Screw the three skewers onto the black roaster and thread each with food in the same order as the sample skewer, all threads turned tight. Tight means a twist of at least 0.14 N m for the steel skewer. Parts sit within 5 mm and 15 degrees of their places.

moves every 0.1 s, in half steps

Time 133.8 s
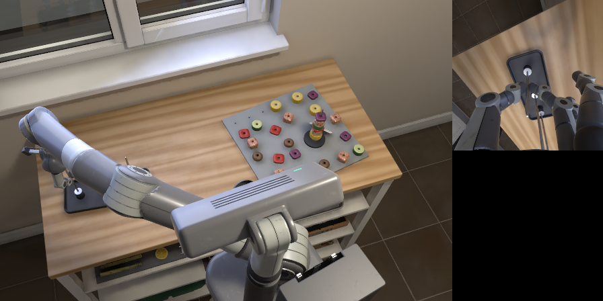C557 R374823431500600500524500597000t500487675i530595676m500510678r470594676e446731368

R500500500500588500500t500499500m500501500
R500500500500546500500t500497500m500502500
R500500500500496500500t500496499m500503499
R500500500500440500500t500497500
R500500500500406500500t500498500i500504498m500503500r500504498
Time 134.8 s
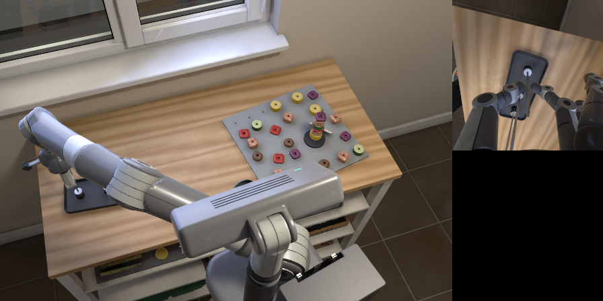C557 R374823431500600500455500590011t500482675i530612667m500516678r470612667e449727373

R500498500500398500500i500510493r500509493
R500500500500398500500r500506495e508494517
R502500501500396500500i500504497
R501500498500396500500
R502498501500398500500r500501499
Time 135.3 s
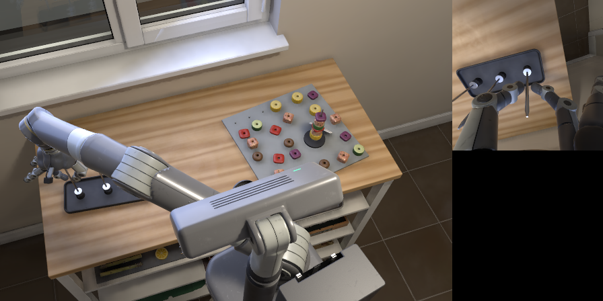C557 R373823431500600500400500509012t500481675i530625657m500517678r470624657e452724379

R502500501500398500500
R500500500500396500500
R500500500501396498500
R500500500501398498500
R501500498500398500500e508498515
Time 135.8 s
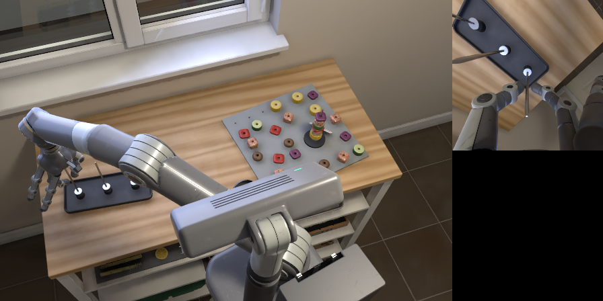C557 R373823431500600500448500415012t500481675i530625657m500517678r470624657e456723385

R500498500500398500500
R502500501500398500500t500504500m500496500
R501500502500398500500
R499500502500418500500m500495500
R501500498500458500500t500504500m500495500
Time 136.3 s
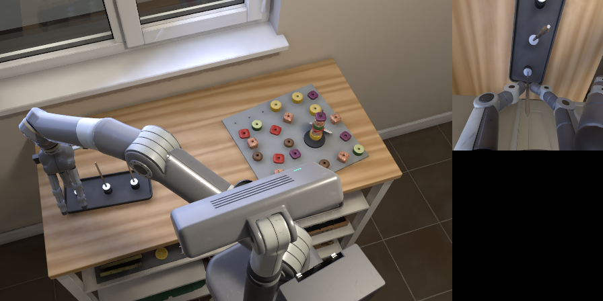C557 R374823431500600500532500405006t500484675i530625657m500514678r470624657e458723390

R501500498t500504500m500495500
Rt500501500m500497499
Rt500506497i500497503m500489495r500496504
Rt500512494i500493506m500481490r500493506
Rt500514493i500491508m500479489r500493506
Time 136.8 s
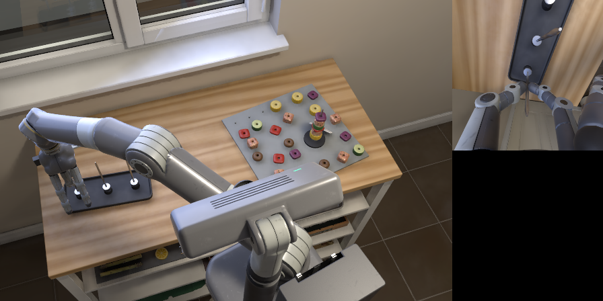C557 R374823431500600500542500409001t500486675i530622660m500510678r470621660e459723391

Rt500514493i500492506m500478489r500492506
R500498500500506500500t500514494i500492506r500492506
R500498500500540500500i500493505r500492506
R502498501500582500500r500492505
R502498501500600500500r500492505e490498476
